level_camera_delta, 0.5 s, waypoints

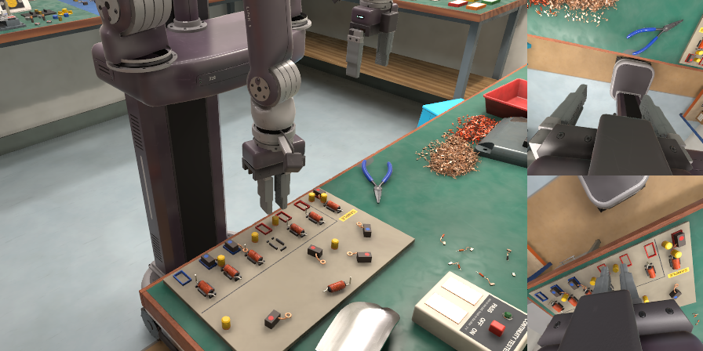R 15 472 649, 1 100 0, 88 0 47, 19. L 222 324 944, -1 100 0, -72 0 -69, 94. Base. Camera 526, 0 54 84, 100 1 0

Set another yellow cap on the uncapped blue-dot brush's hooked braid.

R500522499500500500500 L500500500 B500500500
